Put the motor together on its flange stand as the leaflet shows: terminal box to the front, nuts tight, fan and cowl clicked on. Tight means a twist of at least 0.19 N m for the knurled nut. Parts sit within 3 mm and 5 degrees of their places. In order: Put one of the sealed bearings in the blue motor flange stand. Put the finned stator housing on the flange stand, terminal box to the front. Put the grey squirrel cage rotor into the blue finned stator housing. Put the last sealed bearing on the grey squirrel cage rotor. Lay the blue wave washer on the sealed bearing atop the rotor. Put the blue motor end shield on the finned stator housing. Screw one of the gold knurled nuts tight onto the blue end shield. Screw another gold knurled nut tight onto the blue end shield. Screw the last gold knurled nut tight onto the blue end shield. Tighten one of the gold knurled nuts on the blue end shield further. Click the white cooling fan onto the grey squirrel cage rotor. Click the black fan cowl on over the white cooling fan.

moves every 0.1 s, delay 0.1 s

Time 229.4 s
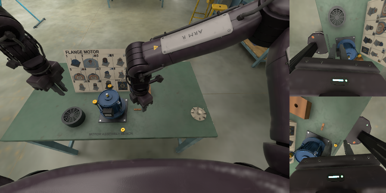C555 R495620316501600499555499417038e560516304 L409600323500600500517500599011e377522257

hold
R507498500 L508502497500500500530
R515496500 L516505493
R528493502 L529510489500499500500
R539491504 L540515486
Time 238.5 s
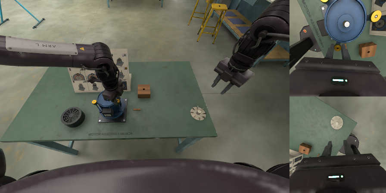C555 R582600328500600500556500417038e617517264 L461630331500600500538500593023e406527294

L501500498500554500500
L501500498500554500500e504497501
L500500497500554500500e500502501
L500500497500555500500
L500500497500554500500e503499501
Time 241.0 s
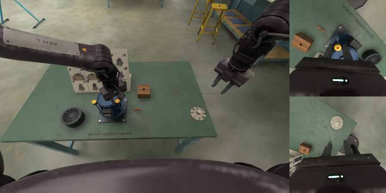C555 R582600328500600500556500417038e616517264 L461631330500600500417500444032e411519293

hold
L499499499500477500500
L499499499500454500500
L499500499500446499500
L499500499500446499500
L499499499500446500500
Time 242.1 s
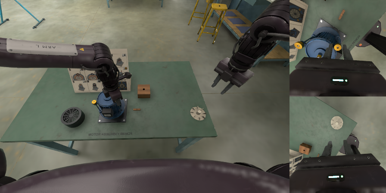C555 R582600328500600500556500417038e617517264 L461631330500600500556500417032e405529294

L499499499500446499500
L499499498500446500500e498509501
L499500498500446500500
L499499499500446500500e502500501
L499499499500446500500
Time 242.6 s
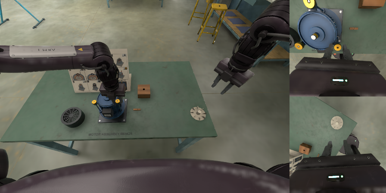C555 R582600328500600500556500417038e617517264 L461631330500600500600500506032e402536294

L500499499500447500500e503501502
L499500499499446499500e502498501
L499499500500446499500
L499500498500446500500e502498501
L499500498500446500500
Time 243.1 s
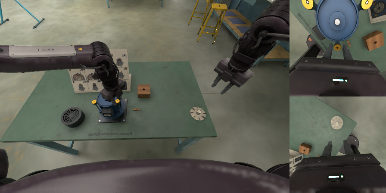C555 R582600328500600500556500417038e616517264 L461631331500600500546500589032e402535293

L499498499500446500500e502500501
L499500499499446500500e502497501
L500499499500446500500
L499499499500446500500e501501501
L499500499500446499500e503497501
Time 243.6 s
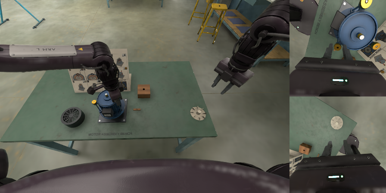C555 R582600328500600500556500417038e616517264 L461630330500600500448500585032e403535294

L499499499500446499500
L499499498499446500500
L499500499499450500482e498509501
L499500499500466500500
L499499499500482500500
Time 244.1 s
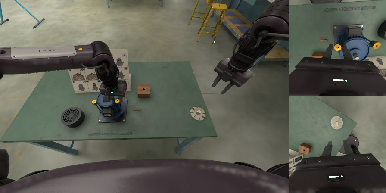C555 R582600328500600500556500417038e617517264 L461631330500600500400500502032e402537294

hold
hold
L499500498501500500500
hold
hold
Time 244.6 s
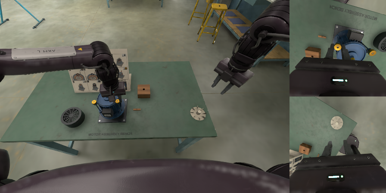C555 R582601328500600500556500417038e616517264 L461630330500600500401500485023e401538293

hold
L499500498500523500500
L499500498500546500500e504492501
L499500498500553500500
L499500498500554500500
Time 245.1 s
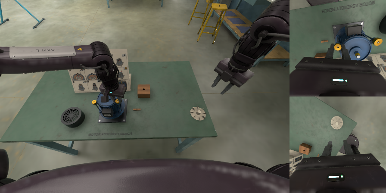C555 R582600328500600500555500417038e617517264 L461630330500600501404500529023e402536293

L499500498500554500500e507490502
L499500499500554501500
L499500499500554501500
L499500499500554500500e506489501
L499500499501554500500
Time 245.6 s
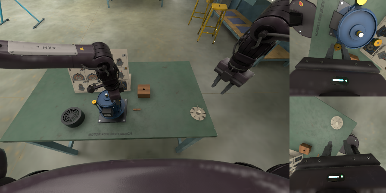C555 R582600328500600500556500417038e616517264 L461630330500600500476500597023e404531294

L499500499501554500500
L499500499500554500500e507489500
L499500499500554500500
L499500499501554500500e502496500
L499500499501554500500
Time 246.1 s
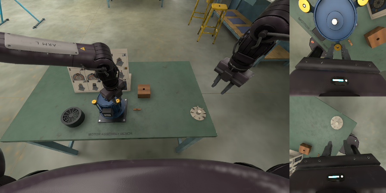C555 R582600328500600500556500417038e616517264 L461630330500600500570500571023e407524294

L499500499501554500500e502500501
L499500499501554500500
L499500499500554500500e499503501
L499500499500554500500
L499500499500554500500e500503501
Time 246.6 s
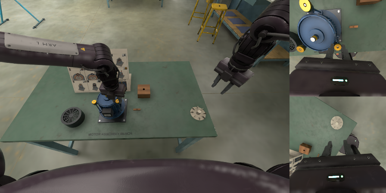C555 R582600328500600500556500417038e616517264 L461631330500600500597500476023e408524293

L499500499500554500500
L499500499500554500500e502500501
L499500499500554500500e499502501
L500500499500554500500
L500500499500554500500e500502501
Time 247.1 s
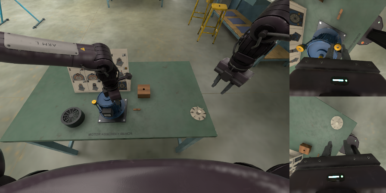C555 R582600328500600500556500417038e616517264 L461631330500600500530500405023e408524293

L500500499500554500500
L500500499500554499500e500502501
L500500499500554499500
L499500499500551500514
L499500498501535500510
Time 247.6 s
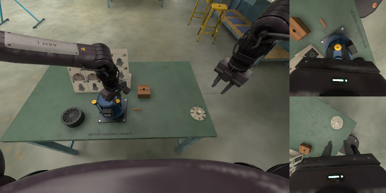C555 R582600328500600500556500417038e617517264 L461631330500600500434500425023e408523293

L499500498501517500500
L499500498500506500500
L499499499
hold
hold
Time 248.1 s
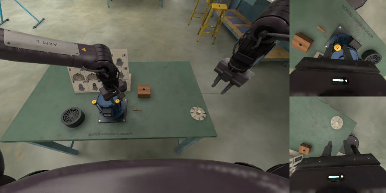C555 R582600328500600500556500417038e617517264 L461631330500600500417500444033e409521293

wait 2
L499500499500478499500
L499500499500455499500
L499500499500446500500
L499499499500446500500
L499499499500446500500
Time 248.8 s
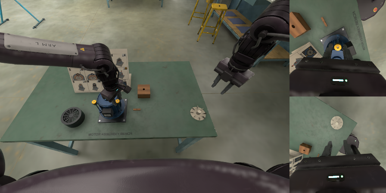C555 R582600328500600500555500417038e617517264 L461631330500600500459500409033e407525293

L499500499500446500500
L499500498500446500500
L499499499500447500500
L499499499500447500500e498509501
L499500499500446500500
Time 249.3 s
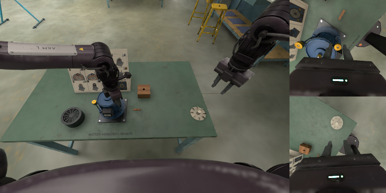C555 R582600328500600500556500417038e617517264 L461631330500600500556500417033e404532294

L500500499500446499500
L500500498500446499500e501502501
L499500498500446500500e502497501
L499499499500446500500e502499501
L499499499500446500500e502499501
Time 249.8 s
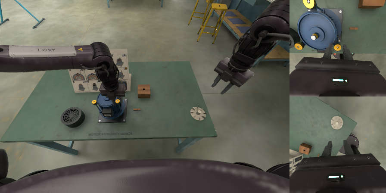C555 R582600328500600500556500417038e617517264 L461631330500600500600500506033e403534294

L499499499500446500500
L499499499500446500500e503501502
L499500499500446500500e504498502
L500499499500446500500
L499500498499446499500e502500501
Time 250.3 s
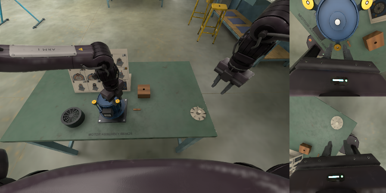C555 R582600328500600500556500417038e617517264 L461631330500600500546500589033e403534294

L499500499500446499500
L499499499500446500500e501502501
L499500498500446500500e502498501
L499499499500447500500
L499499499500446500500e501500501
